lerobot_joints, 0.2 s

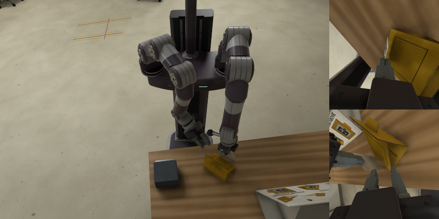R joints -37 57 36 105 -18 -62 50, 335 94 118, 36 61 -71, 16 -78 -60, 30. L joints -2 40 45 87 -21 17 77, 365 203 113, -14 11 -98, 80 -58 -18, 0. Torso joints 855. Base. Camera 930 37 1075, -65 -14 -75, -12 99 -9
{"right_j1.pos": -37.1, "right_j2.pos": 56.5, "right_j3.pos": 35.5, "right_j4.pos": 105.3, "right_j5.pos": -18.0, "right_j6.pos": -61.6, "right_j7.pos": 49.9, "right_grip.pos": 32, "left_j1.pos": -1.9, "left_j2.pos": 40.5, "left_j3.pos": 44.7, "left_j4.pos": 87.3, "left_j5.pos": -21.2, "left_j6.pos": 16.8, "left_j7.pos": 76.5, "left_grip.pos": 0, "t1.pos": 854.6, "forward.pos": 0.0, "left.pos": 0.0, "turn_left.pos": 0.0}

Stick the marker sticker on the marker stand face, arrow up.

{"right_j1.pos": -37.1, "right_j2.pos": 56.5, "right_j3.pos": 35.5, "right_j4.pos": 105.3, "right_j5.pos": -18.0, "right_j6.pos": -61.6, "right_j7.pos": 49.9, "right_grip.pos": 32, "left_j1.pos": -3.2, "left_j2.pos": 42.9, "left_j3.pos": 42.8, "left_j4.pos": 85.1, "left_j5.pos": -18.6, "left_j6.pos": 18.0, "left_j7.pos": 75.3, "left_grip.pos": 0, "t1.pos": 854.6, "forward.pos": 0.0, "left.pos": 0.0, "turn_left.pos": 0.0}
